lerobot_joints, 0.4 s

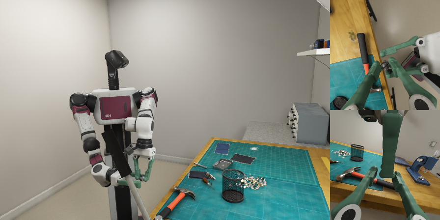R joints 40 -9 34 -70 39 -119, 624 71 124, 61 79 0, 80 -61 0, 39. L joints 70 -2 43 14 -97 -15, 629 78 145, 18 -14 -97, -61 -79 0, 21. Torso joints 824. Camera 1490 -12 600, -95 22 -21, 23 97 -4
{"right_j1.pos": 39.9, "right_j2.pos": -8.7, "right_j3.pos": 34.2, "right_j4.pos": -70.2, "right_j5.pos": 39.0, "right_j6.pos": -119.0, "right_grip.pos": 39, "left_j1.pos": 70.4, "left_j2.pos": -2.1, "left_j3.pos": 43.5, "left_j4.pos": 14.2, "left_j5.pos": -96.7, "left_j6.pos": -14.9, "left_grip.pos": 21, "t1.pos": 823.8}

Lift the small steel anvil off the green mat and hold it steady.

{"right_j1.pos": 40.4, "right_j2.pos": -8.8, "right_j3.pos": 33.5, "right_j4.pos": -69.7, "right_j5.pos": 38.7, "right_j6.pos": -119.6, "right_grip.pos": 0, "left_j1.pos": 70.3, "left_j2.pos": -2.1, "left_j3.pos": 43.7, "left_j4.pos": 14.2, "left_j5.pos": -96.8, "left_j6.pos": -14.9, "left_grip.pos": 0, "t1.pos": 823.8}
